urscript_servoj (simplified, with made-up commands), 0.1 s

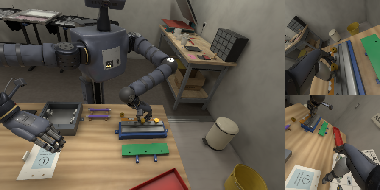R joints 80 116 -76 118 119 -62 -40, 330 -462 196, 0 0 -100, 80 60 0, 96, tips 15 -12 123, 21 106 124, 4 106 125, -13 107 122, -28 104 102. L joints 86 -5 -101 90 77 -116 165, 433 -35 69, 0 0 -100, -34 -94 0, 23, tips 14 -27 124, 24 -65 125, 5 -66 125, -10 -42 56, -22 -42 51. Torso joints 709. Base. Camera 733 -495 670, -46 64 -61, 74 66 13
right: servoj([1.3972, 2.0294, -1.3292, 2.0633, 2.0700, -1.0839, -0.6916])
right: rq_move(0)
right: set_thumb([0.015, -0.012, 0.123])
right: set_index([0.021, 0.106, 0.124])
right: set_middle([0.004, 0.106, 0.125])
right: set_ring([-0.013, 0.107, 0.122])
right: set_little([-0.028, 0.104, 0.102])
left: servoj([1.4972, -0.0884, -1.7643, 1.5758, 1.3353, -2.0161, 2.8841])
left: rq_move(193)
left: set_thumb([0.014, -0.027, 0.124])
left: set_index([0.024, -0.065, 0.125])
left: set_middle([0.005, -0.066, 0.125])
left: set_ring([-0.010, -0.042, 0.056])
left: set_little([-0.022, -0.042, 0.051])
set_torso([0.709])
set_base([0.000, 0.000, 0.0000])

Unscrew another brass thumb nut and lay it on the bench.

right: servoj([1.4074, 2.0292, -1.3320, 2.0664, 2.0654, -1.0894, -0.6854])
left: servoj([1.4983, -0.0174, -1.7701, 1.7585, 1.1316, -1.9552, 2.5928])
left: rq_move(178)
left: set_thumb([0.014, -0.024, 0.124])
left: set_index([0.024, -0.069, 0.125])
left: set_middle([0.005, -0.070, 0.125])
left: set_ring([-0.011, -0.042, 0.057])
left: set_little([-0.021, -0.042, 0.051])
set_base([0.000, 0.000, 0.0002])
